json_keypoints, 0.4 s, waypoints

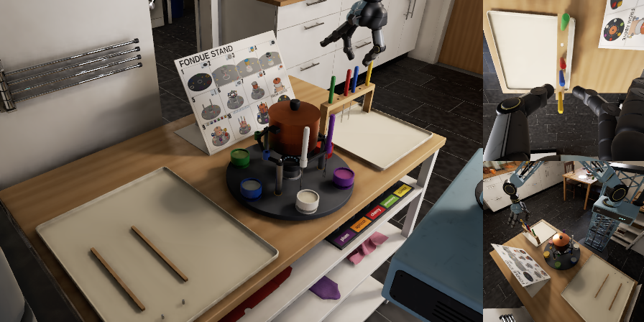R 651 -571 238, 6 -1 -100, 99 -11 6, 34, tips 0 -30 175, 30 122 159, 0 27 178, -30 125 157. Camera 71 637 727, 55 -61 -57, -74 -67 0
{"arm": {"points": [643.3, -570.2, 358.1, 623.9, -568.2, 236.6, 677.3, -574.1, 239.9], "thumb": [0.0, -29.9, 175.5], "index": [30.3, 122.1, 159.3], "middle": [0.0, 27.3, 177.6], "ring": [-30.3, 124.6, 157.1]}}

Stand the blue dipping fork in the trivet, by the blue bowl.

{"arm": {"points": [642.7, -567.4, 314.8, 623.7, -565.5, 193.4, 676.4, -571.3, 196.6], "thumb": [0.0, -29.4, 175.4], "index": [30.3, 125.2, 156.4], "middle": [0.0, 27.4, 177.5], "ring": [-30.3, 124.6, 157.3]}}
